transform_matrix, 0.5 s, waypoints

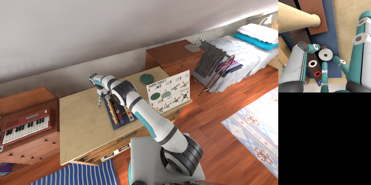R 615 447 26, 4 -10 -99, 72 69 -4, 52, tips 0 -34 147, 113 -36 129, 20 28 147, -19 27 146, -113 -36 129. Base. Camera 17 184 828, 61 -5 -79, -8 -100 0
matrix: -0.695 0.718 0.042 0.615 0.712 0.695 -0.099 0.447 -0.100 -0.039 -0.994 0.026; gripper: 0.052; thumb: 0.000 -0.034 0.147; index: 0.113 -0.036 0.129; middle: 0.020 0.028 0.147; ring: -0.019 0.027 0.146; little: -0.113 -0.036 0.129
base: 0.000 0.000 0.000

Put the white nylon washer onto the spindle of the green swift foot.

matrix: -0.694 0.719 0.040 0.615 0.712 0.694 -0.106 0.445 -0.104 -0.045 -0.994 0.024; gripper: 0.036; thumb: 0.000 -0.024 0.147; index: 0.112 -0.036 0.129; middle: 0.015 0.020 0.147; ring: -0.015 0.022 0.146; little: -0.112 -0.036 0.129
